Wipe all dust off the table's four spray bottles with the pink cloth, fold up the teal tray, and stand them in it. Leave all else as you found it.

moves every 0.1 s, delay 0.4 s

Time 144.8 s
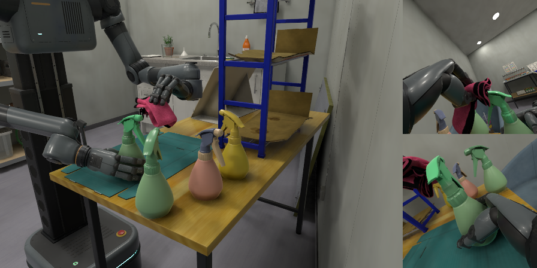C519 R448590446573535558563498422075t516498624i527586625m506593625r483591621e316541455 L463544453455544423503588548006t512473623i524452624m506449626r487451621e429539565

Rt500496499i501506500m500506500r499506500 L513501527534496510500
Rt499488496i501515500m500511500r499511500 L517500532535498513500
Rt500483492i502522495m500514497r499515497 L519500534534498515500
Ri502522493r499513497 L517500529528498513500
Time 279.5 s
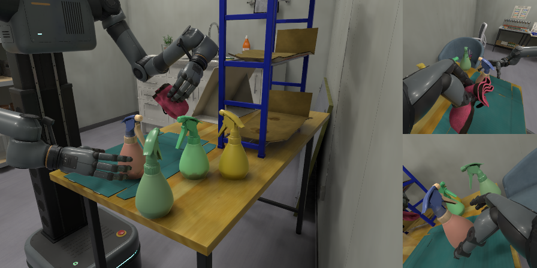C519 R436581432561534571576498435096t517482619i530611621m506612621r482612618e309533441 L473546480437577489482500598005t511473623i523453624m506449626r488454619e436535565

R499446483488488506500m500490501r501490501
R499446484489488506500i499492500m500488500r501489500
R499445484489488506500i499489500m500487500r501488500
R498446484488488506500t500501500i500495500m500495500r500495500e505463475
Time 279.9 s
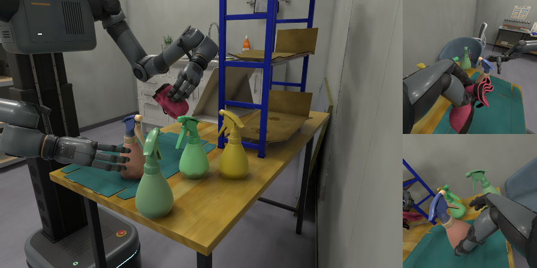C519 R436572429555541573581497441096t517488622i529605623m506607624r482606620e307525431 L473546480437577489482500598005t511473623i523453624m506449626r488454619e436535565

R497449488487487505500t500506500i500495500m500496500r500496500
R494452493485484504500t500511500m500498500
R489456502483479503500t500509501i500494500m500496500
R484460511480475501500t500501500i500499500m500499500
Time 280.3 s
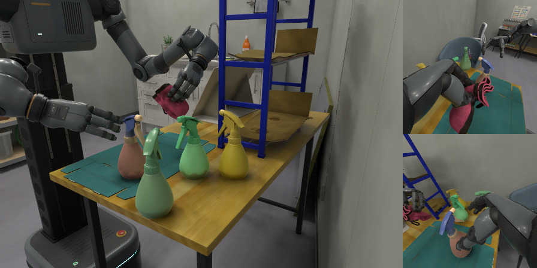C519 R434546421535561571591496459079t517495623i528590625m506590624r484590621e307504413 L473546480437577489482500598005t511473623i523453624m506449626r488454619e436535565

R484468518478472499500t500501500i500499500
R487477523478469498500t500513500i500494500m500497500
R499492525480470497500t500501500i500501500m500500501
R512507525482472496500t499500500m500501500
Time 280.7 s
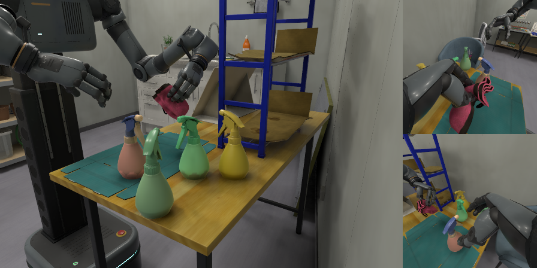C519 R429527419514579560599494485065t517505624i527586625m506587624r484588621e309492408 L473547480437577489482500598005t511473623i523453624m506449626r488454619e436535565

R525520526484472495500
R533529526486473494500
R536533526486473493500t500499500
R534531525487475493500
